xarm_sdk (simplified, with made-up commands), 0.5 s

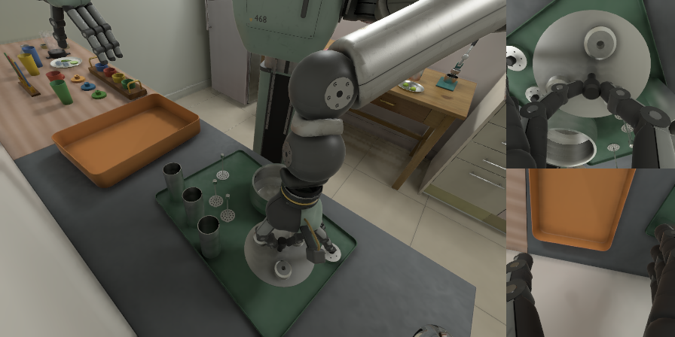R 436 -389 337, 0 0 -100, 0 100 0, 126, tips 0 -75 145, 23 74 147, 0 74 147, -23 74 147. L 611 191 136, 1 0 -100, 50 -86 0, 13, tips 0 18 144, 23 -89 140, 0 -14 146, -23 -89 140. Base. Camera 852 188 560, -67 -21 -71, -36 93 7
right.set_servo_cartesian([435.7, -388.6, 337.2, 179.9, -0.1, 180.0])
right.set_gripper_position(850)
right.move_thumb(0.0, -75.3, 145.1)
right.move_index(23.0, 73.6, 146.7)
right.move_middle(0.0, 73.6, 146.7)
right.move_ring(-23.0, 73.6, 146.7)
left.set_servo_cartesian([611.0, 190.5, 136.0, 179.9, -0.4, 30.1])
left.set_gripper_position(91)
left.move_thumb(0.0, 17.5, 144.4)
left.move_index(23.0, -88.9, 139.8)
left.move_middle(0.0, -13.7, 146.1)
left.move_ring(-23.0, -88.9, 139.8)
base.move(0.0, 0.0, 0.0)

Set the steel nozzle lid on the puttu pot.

right.set_servo_cartesian([435.8, -388.6, 337.2, 179.9, -0.1, 180.0])
left.set_servo_cartesian([500.9, 157.2, 175.9, 180.5, 0.1, 30.1])
left.set_gripper_position(0)
left.move_thumb(0.0, -1.7, 135.8)
left.move_index(23.0, -81.3, 143.2)
left.move_middle(0.0, 16.7, 129.5)
left.move_ring(-23.0, -81.3, 143.2)
base.move(0.0, 0.1, 0.0)
